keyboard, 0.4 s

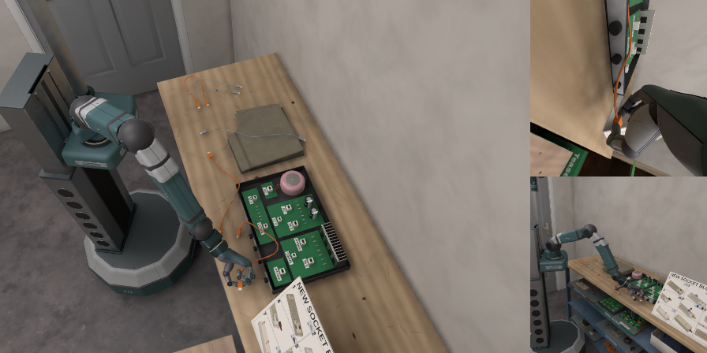R -79 1363 468, 6 59 -80, 100 0 8, 4, tips 17 32 107, 19 59 108, 6 45 63. Base. Camera 1410, 0 83 55, 100 0 0

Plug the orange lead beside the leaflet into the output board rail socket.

> d1 r2 w1 i1 e1 x4
